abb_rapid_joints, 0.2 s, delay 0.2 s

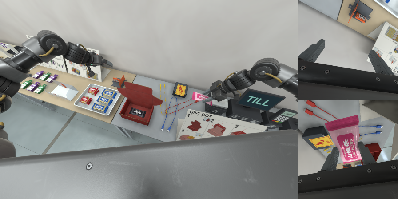R joints 46 72 -52 113 -71 0 55, 429 -394 255, 15 37 -92, -93 36 0, 49. L joints 78 41 -73 92 -64 -25 121, 684 252 352, 57 -21 -79, 19 98 -12, 110. Torso joints 939. Base. Camera 118 -7 799, 52 -5 -86, -9 -100 0
T_ROB_R: MoveAbsJ [46.5,72.3,-52.5,113.2,-70.9,-0.2,55.4], vmax, fine, tool0;
T_ROB_R: g_MoveTo 49.3;
T_ROB_L: MoveAbsJ [78.1,41.4,-73.5,92.1,-63.5,-24.8,121.0], vmax, fine, tool0;
T_ROB_L: g_MoveTo 110.0;
Set_torso [938.6];
Set_base [0.0,0.0,0.0];

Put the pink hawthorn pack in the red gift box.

T_ROB_R: MoveAbsJ [50.6,60.6,-55.6,118.9,-72.9,-6.0,69.7], vmax, fine, tool0;
T_ROB_R: g_MoveTo 49.1;
T_ROB_L: MoveAbsJ [78.1,41.5,-73.4,92.1,-63.5,-24.7,121.0], vmax, fine, tool0;
